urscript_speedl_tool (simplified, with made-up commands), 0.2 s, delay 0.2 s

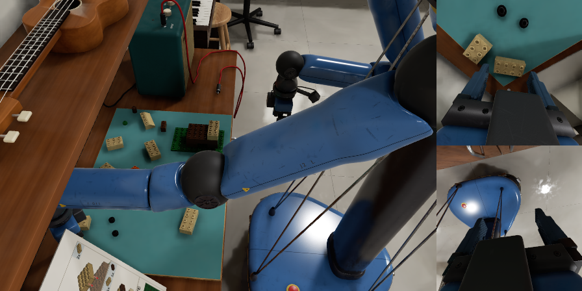R 199 769 761, 0 100 0, 8 0 100, 94. L -326 748 349, 0 100 0, 61 0 -79, 74. Base. Camera 1510, 1 76 65, 100 -1 0

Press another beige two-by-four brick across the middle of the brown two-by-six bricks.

right: speedl(in_tool([0.000, 0.000, 0.000, 0.00, 0.00, 0.00]), a=5)
right: rq_move(0)
left: speedl(in_tool([0.007, -0.002, 0.072, 0.00, 0.00, 0.00]), a=5)
left: rq_move(53)
set_base([0.000, 0.000, 0.00])
